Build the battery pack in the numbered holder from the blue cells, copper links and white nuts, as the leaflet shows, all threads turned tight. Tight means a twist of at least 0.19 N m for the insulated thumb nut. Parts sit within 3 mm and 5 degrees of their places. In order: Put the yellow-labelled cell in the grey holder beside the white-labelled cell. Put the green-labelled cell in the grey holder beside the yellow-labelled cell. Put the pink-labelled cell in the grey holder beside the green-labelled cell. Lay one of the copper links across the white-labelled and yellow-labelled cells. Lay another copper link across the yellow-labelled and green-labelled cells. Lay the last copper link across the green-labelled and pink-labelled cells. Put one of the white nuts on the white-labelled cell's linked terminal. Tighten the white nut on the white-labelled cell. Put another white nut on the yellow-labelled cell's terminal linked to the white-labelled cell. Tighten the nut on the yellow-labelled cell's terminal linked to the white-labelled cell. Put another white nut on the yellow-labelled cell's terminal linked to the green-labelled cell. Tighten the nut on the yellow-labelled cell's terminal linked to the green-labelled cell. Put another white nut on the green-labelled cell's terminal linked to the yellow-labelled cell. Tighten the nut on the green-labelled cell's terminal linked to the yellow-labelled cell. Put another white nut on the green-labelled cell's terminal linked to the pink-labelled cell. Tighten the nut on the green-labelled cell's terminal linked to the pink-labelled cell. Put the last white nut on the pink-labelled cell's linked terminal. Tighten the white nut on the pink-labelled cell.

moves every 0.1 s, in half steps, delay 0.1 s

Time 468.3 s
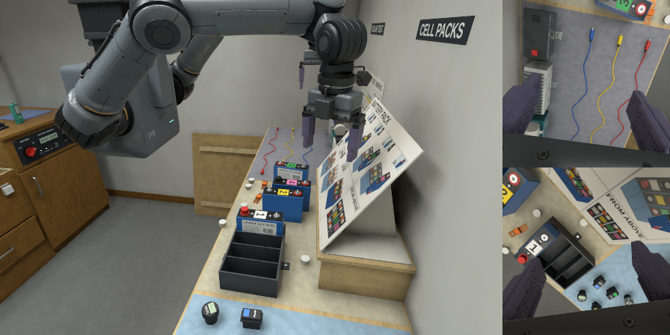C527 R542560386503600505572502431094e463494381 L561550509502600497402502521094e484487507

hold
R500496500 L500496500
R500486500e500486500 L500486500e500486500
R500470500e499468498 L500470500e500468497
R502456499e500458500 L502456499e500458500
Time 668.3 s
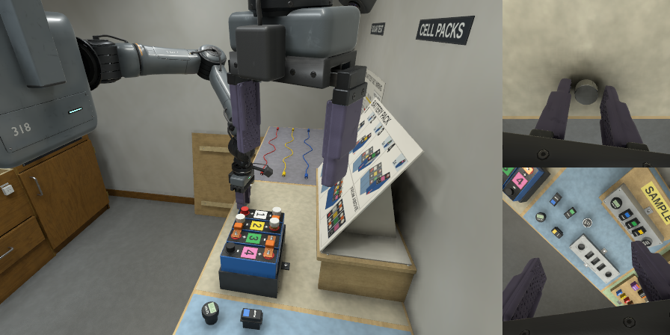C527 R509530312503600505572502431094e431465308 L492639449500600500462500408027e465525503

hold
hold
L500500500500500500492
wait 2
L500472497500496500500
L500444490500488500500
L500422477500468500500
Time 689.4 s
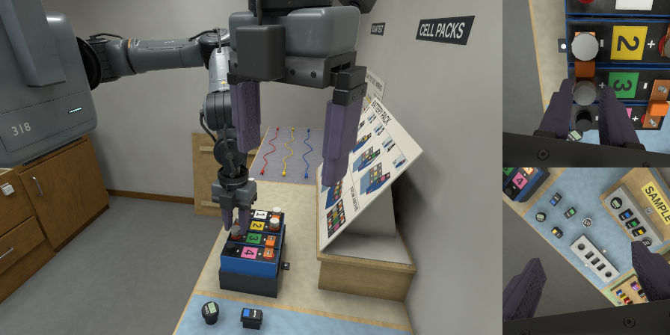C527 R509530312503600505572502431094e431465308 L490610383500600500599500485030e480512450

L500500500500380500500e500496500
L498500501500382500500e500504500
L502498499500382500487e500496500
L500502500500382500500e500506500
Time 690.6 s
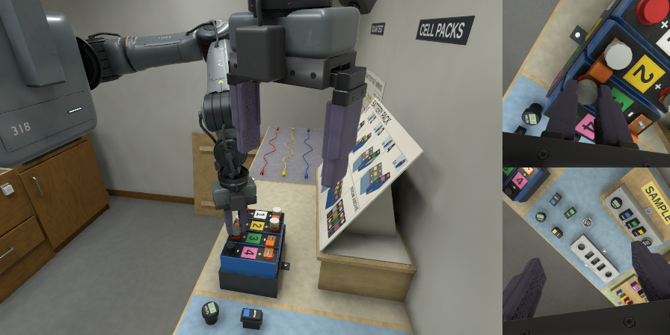C527 R509530312503600505572502431094e431465308 L490610383500600500599501514022e480507448

L502500503500620500500e492464483
L502500503499620498500
L504500502500622497500
L504500502500622497500e488466476
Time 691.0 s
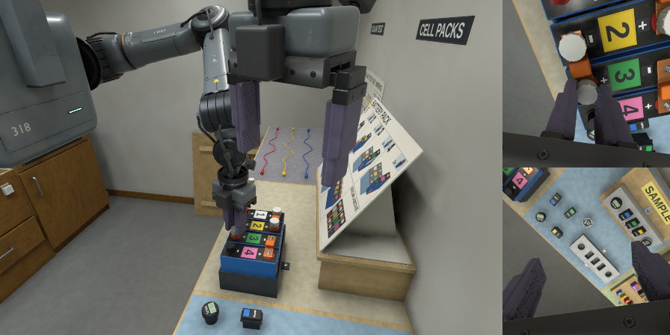C527 R509530312503600505572502431094e431465308 L490610383499600499573500431022e478500445

L504500502500620497500
L504500502500620497500e492478486
L506500501499622498500e495490491
L506500501500620500500e498494497
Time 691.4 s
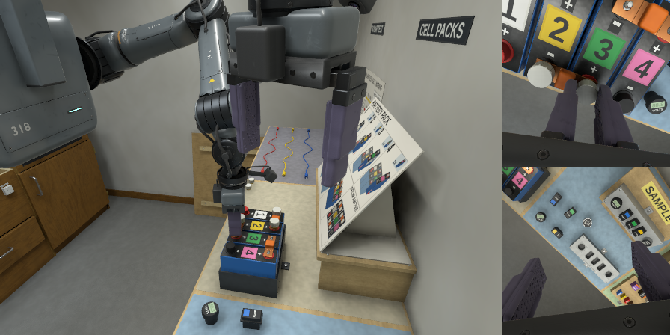C527 R509530312503600505572502431094e431465308 L490610383499600500492500400022e476494441

L506500501499620498500e500500500
L504500499499620498500e499496498
L504500499499622498500e499496498
L504500499499622498500e500498503
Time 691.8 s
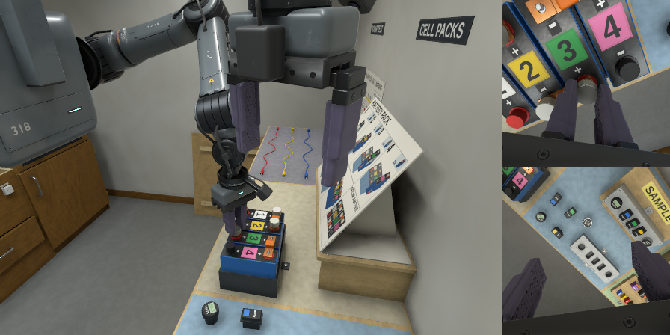C527 R509530312503600505572502431094e431465308 L490611383500600501411500454022e476493440

L504500499499622498500e500498503
L503500498500620500500e500500500
L503500498500620500500e501502502
L502500499498620501500e501502502
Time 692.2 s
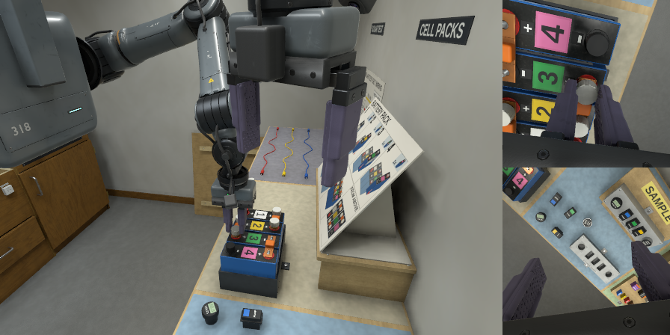C527 R509530312503600505572502431094e431465308 L490611383500600501405500530022e476493440

L502500499498622501510e499496498
L502500499500622500508
L502500499500610500500
L500500500500568500500
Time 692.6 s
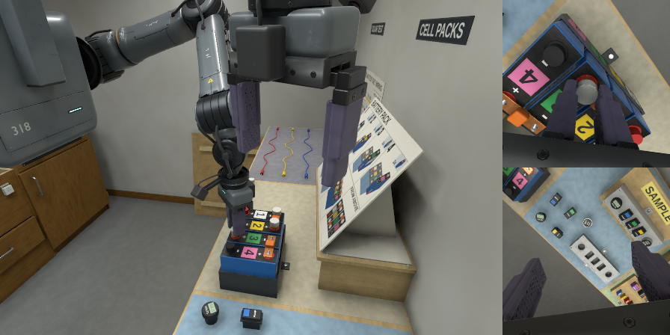C527 R509530312503600505572502431094e431465308 L490611383500600500464500593022e475492438

L500498500500524500500
L500498500
hold
hold
hold
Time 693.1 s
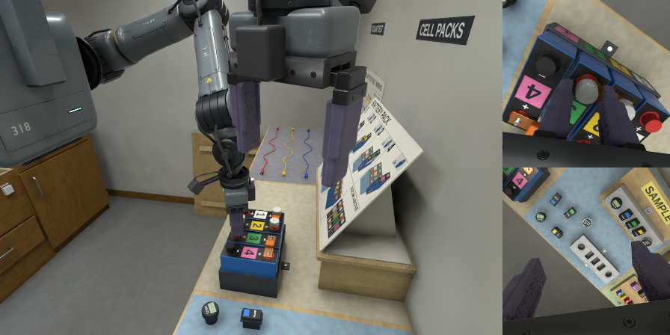C527 R509530312503600505572502431094e431465308 L490610383500600500484500599030e474490437

L500500500500450500500
L500502500500400500500e522544537
L500500500500384500500
L500500500500382500500
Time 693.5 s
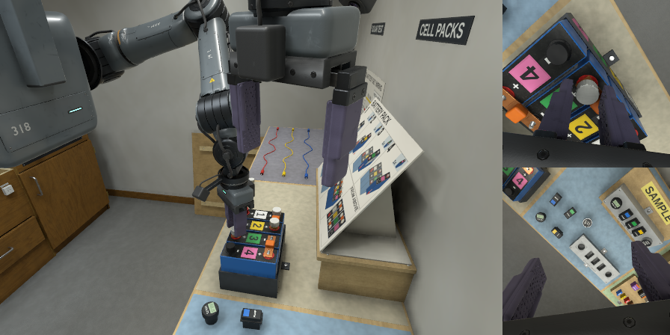C527 R509530312503600505572502431094e431465308 L490611383500600500440500580030e476494440

L500500500500382500500
L500502500500382500500
L500500500500382500500
L500500500500382500500
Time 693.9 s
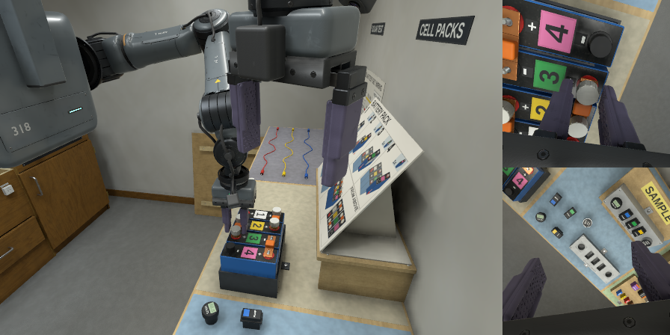C527 R509530312503600505572502431094e431465308 L490611383500600500400500504030e479502446

L500500500500382500500e505528509
L500500500500380500500e502520503
L500500500500382500500
L500500500500382500500
